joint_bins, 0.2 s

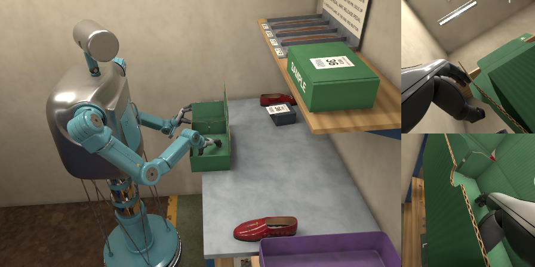R joints 33 1 -55 80 17 -58 11, 446 83 847, 2 2 -100, 72 70 3, 96, tips 15 -37 105, 21 129 107, 4 130 108. L joints -12 19 -2 75 6 69 18, 405 301 948, 97 -26 -1, -2 -2 -100, 64, tips 15 -7 124, 21 -86 126, 4 -86 125. Torso joints 393. Base. Camera 485 -1147 1901, -4 80 -60, 100 -1 -8

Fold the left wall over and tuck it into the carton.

128 128 128 128 128 128 128 255 128 128 128 128 128 128 128 128 128 126 140 125 137 114 121 121 170 128 128 128 129 128 127 128 128 128 128 128 128 128
